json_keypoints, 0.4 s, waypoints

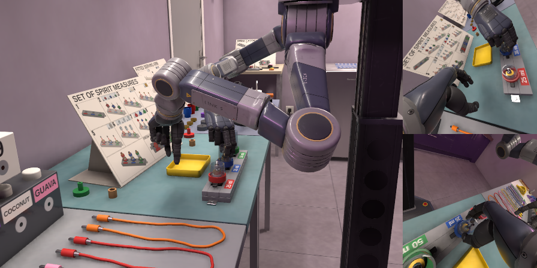R 300 82 81, 1 0 -100, -50 86 0, 33, tips 15 23 124, 24 71 125, 6 71 125, -10 43 56, -22 42 51. L 393 271 133, 0 0 -100, -50 87 0, 46, tips 15 -16 124, 24 -77 125, 6 -77 125, -10 -40 66, -22 -39 60. Base. Camera 98 1115 447, 24 -93 -28, -97 -24 -4
{"right": {"points": [299.1, 81.4, 201.4, 313.1, 58.8, 81.4, 286.4, 104.5, 81.4], "thumb": [15.2, 22.7, 124.1], "index": [23.8, 70.6, 125.3], "middle": [6.5, 70.6, 124.9], "ring": [-10.0, 43.2, 55.6], "little": [-21.9, 41.9, 50.9]}, "left": {"points": [392.2, 271.2, 252.7, 376.2, 299.6, 132.6, 409.0, 242.4, 132.8], "thumb": [14.6, -16.1, 124.3], "index": [23.7, -77.4, 125.2], "middle": [6.1, -76.9, 124.8], "ring": [-10.0, -40.0, 66.1], "little": [-21.6, -38.7, 59.7]}, "base": [0.0, 0.0, 0.000]}

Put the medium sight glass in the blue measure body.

{"right": {"points": [299.1, 81.4, 198.4, 309.4, 65.2, 78.4, 290.1, 98.3, 78.4], "thumb": [16.0, 36.6, 120.8], "index": [22.8, 63.1, 123.8], "middle": [6.3, 63.9, 123.0], "ring": [-10.1, 43.5, 55.4], "little": [-21.2, 41.1, 51.5]}, "left": {"points": [392.2, 271.0, 252.7, 376.1, 299.5, 132.6, 409.0, 242.3, 132.8], "thumb": [14.7, -16.2, 124.3], "index": [23.7, -77.5, 125.2], "ring": [-10.1, -40.1, 65.4], "little": [-21.3, -38.7, 59.8]}, "base": [-0.2, 0.0, 0.000]}
